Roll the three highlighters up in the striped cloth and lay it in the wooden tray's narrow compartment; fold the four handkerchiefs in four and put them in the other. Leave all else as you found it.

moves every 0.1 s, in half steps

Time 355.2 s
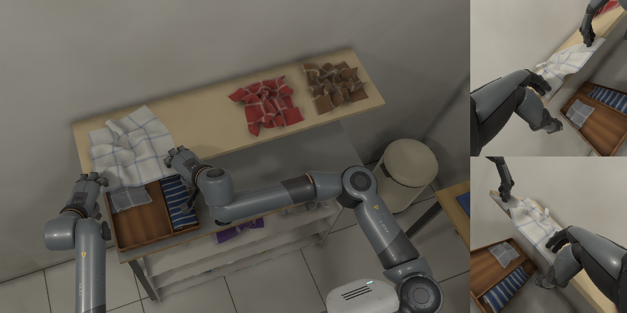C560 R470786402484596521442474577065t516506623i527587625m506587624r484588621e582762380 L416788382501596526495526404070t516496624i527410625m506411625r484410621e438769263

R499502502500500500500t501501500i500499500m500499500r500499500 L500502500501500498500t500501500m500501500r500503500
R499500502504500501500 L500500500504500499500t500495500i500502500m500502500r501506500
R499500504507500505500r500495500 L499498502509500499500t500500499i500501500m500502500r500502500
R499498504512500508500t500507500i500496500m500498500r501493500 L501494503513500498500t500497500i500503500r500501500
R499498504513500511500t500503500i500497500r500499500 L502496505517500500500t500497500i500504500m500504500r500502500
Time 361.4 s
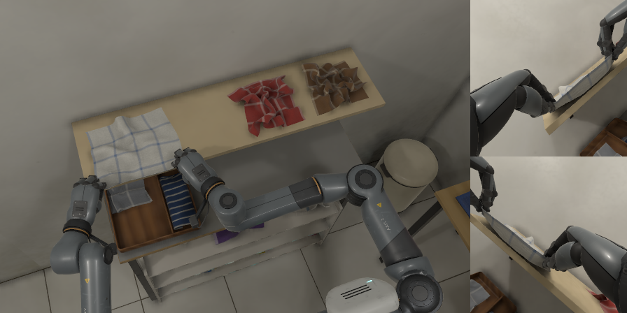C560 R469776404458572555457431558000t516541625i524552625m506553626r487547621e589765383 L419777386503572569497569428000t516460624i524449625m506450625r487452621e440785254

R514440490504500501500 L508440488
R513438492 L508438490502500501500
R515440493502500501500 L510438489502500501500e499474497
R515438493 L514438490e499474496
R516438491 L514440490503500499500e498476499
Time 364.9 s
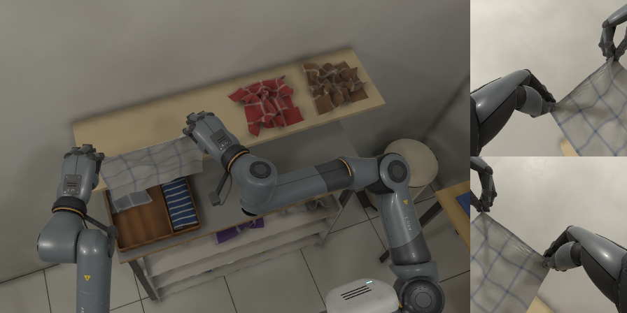C560 R480725398455570556456428554000t516541625i524551625m506553626r487547621e595743380 L429726379503569572497572431000t516460624i524449625m506450625r487452621e441762257

hold
hold
hold
hold
hold
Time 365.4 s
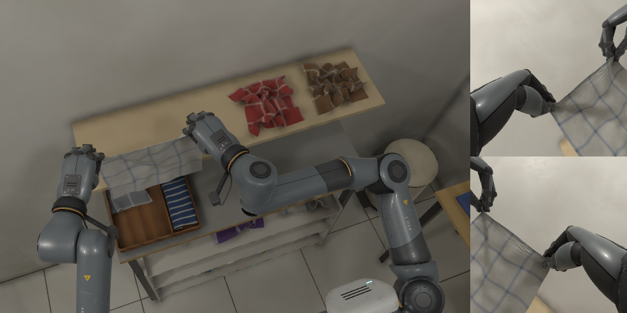C560 R480725398455570556456428554000t516541625i524551625m506553626r487547621e595743380 L429726379503569572497572431000t516460624i524449625m506450625r487452621e441762257

hold
hold
Le497506508
Le491522518
Le486538527
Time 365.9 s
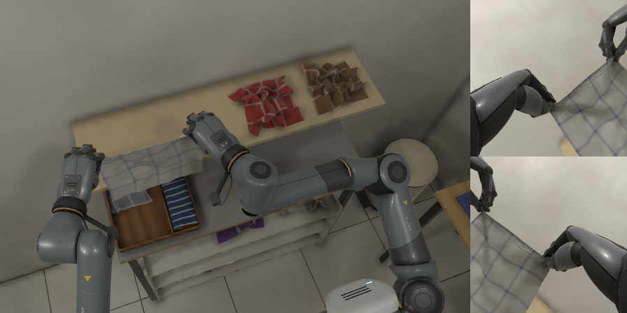C560 R481725398455570556456428554000t516541625i524551625m506553626r487547621e595743380 L429725379503569572497572431000t516460624i524449625m506450625r487452621e440764258

L502500501e486544535
L501502503497502501500e488550547
L503502503e490550552
Le494548553
L502500501e498550561
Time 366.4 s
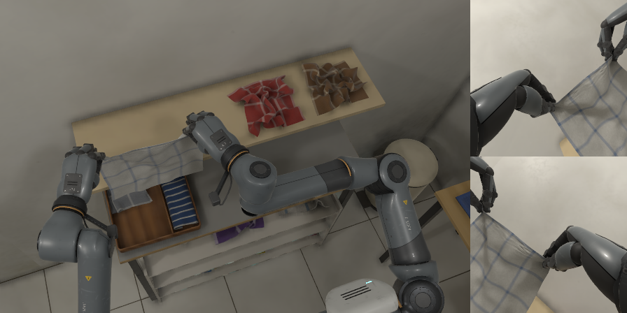C560 R480725398455570556456428554000t516541625i524551625m506553626r487547621e595743380 L429725379503569572497572431000t516460624i524449625m506450625r487452621e437777271

L504500499e502550566
Le507542566
L501500503e510536567
L501500503e516534576
L504500501499502502500e520530575
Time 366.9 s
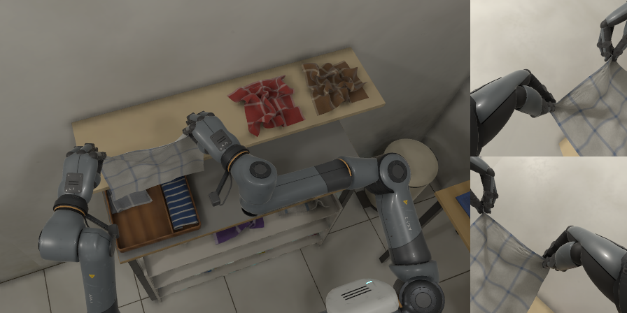C560 R480725398455570556456428554000t516541625i524551625m506553626r487547621e595743380 L429726379503569572497572431000t516460624i524449625m506450625r487452621e439789290

Le525524574
Le529518576
L502498501e533512575
Le534506571
Re495512502 L502498501e526502547
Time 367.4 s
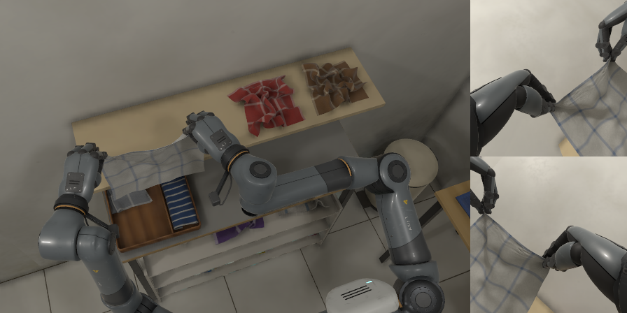C560 R480725398455570556456428554000t516541625i524551625m506553626r487547621e595743380 L429725379503569572497572431000t516460624i524449625m506450625r487452621e447793310

Re487526506 L502500501e512500521
Re480536508
R510502501e494538511 L512502502
R527506507502500501500e516532514 L527504507
R552510514 L550508513
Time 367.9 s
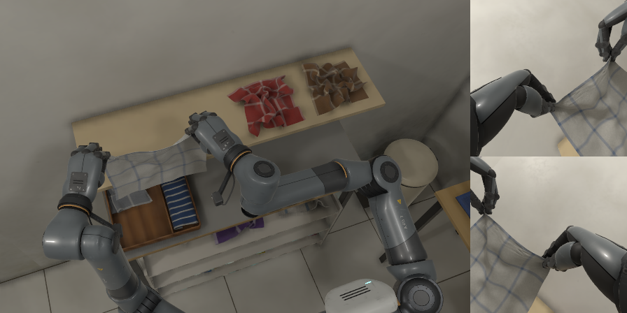C560 R483725399455569556456428554000t516541625i524551625m506553626r487547621e594751382 L432726380503569572497572431000t516460624i524449625m506450625r487452621e449794313

R570514518501498503500 L570512518
R578516519 L578518519
R578518519503498503500 L578520519
R576520520e582528508 L576520520
R576522520502498501500e582528501 L574520519
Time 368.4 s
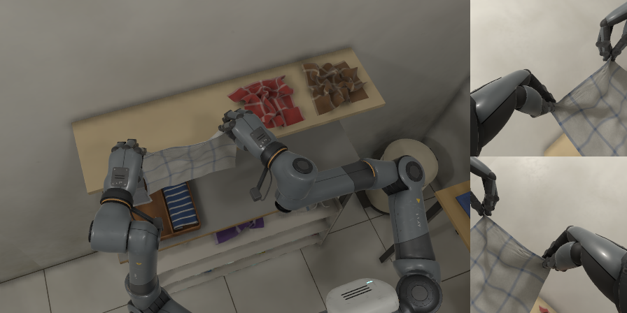C560 R503730404452567557457425551000t515541625i524551625m506553626r487547621e614760386 L452731385503569572497572431000t516460624i524449625m506450625r487452621e454801315

R576522518502498501500e586530496 L576522518
R576522518503498503500e582530489 L576524518
R576524520503498503500e584534483 L576524518500500500500
R576526520503500503500e585528475 L574526518500498500500
R576526520503500503500 L574526518
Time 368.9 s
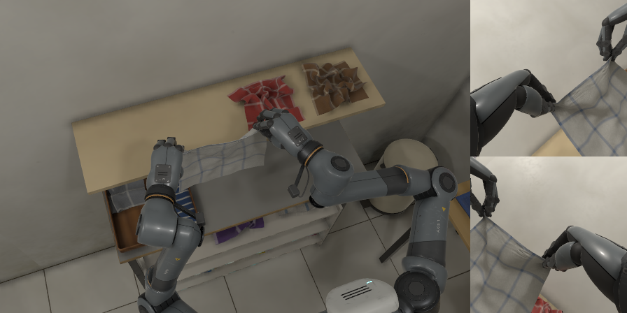C560 R524737409450564558458423548000t515541625i524551625m506553626r487547621e638768383 L473737390502569573498573431000t516460624i524449625m506450625r487452621e459807318

R576526520503498503500 L574526518
R576526520503498503500 L574528518e523516512
R576528520503498503500 L574528518499498502500e523512514
R574528520502498505500 L572528517
R576530520502498505500 L572530517
